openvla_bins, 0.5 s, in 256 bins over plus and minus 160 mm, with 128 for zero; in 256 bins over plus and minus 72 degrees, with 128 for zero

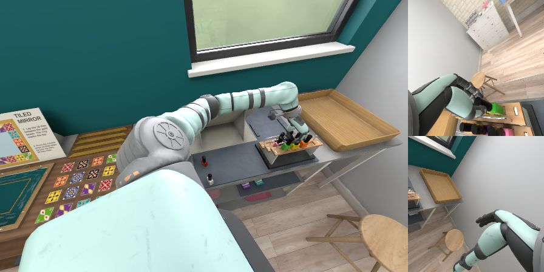R 512 69 57, 6 64 76, 86 -42 29, 81, tips 13 -10 103, 18 89 104, 3 90 105. L 374 14 578, 8 64 76, -74 -47 48, 12, tips 11 -25 104, 19 -49 106, 3 -49 106. Base. Head 60 48. Camera 674, -6 -64 -76

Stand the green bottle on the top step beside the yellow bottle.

128 128 128 128 128 128 255 128 128 128 128 128 128 128 128 128 128 128 129 127 127 124 0 128 128 128 128 128 128 128 128 128 128 128 128 128 128
